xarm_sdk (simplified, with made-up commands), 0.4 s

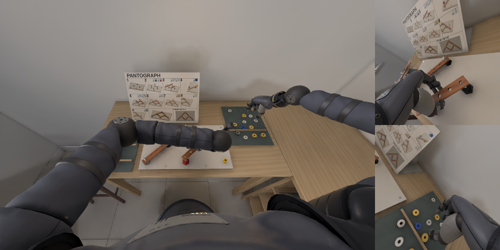R 524 -426 141, 0 0 -100, 96 26 0, 25, tips 15 19 124, 15 75 125, 7 43 74, -10 40 66, -21 39 59. L 402 -94 86, -1 2 -100, -80 -60 0, 20, tips 16 -29 124, 24 -64 126, 6 -65 125, -10 -43 56, -22 -41 51. Base. Head -9 53. Camera 124 -11 640, 60 -9 -80, -15 -99 0
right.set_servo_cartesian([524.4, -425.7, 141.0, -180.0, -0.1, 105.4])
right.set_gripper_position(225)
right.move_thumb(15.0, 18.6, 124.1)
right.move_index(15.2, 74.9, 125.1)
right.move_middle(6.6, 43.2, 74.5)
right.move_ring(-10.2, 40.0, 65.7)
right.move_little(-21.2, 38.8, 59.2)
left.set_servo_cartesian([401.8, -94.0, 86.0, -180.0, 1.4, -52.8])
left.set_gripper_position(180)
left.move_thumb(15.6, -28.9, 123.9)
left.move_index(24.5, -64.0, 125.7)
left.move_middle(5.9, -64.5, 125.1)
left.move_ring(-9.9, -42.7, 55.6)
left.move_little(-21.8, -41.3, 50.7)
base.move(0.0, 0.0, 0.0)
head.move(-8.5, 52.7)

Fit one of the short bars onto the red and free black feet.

right.set_servo_cartesian([524.4, -425.5, 141.1, -180.0, -0.1, 105.4])
right.move_thumb(15.1, 18.6, 124.2)
right.move_index(15.3, 75.0, 125.0)
right.move_middle(6.6, 43.2, 74.2)
right.move_ring(-10.2, 39.9, 65.7)
right.move_little(-21.6, 39.0, 58.6)
left.set_servo_cartesian([401.7, -93.7, 77.7, -180.0, 1.5, -52.8])
left.set_gripper_position(48)
left.move_thumb(18.7, -52.1, 115.9)
left.move_index(21.9, -51.6, 122.3)
left.move_middle(5.2, -54.2, 121.1)
left.move_ring(-10.0, -42.9, 55.2)
left.move_little(-21.4, -41.3, 50.8)
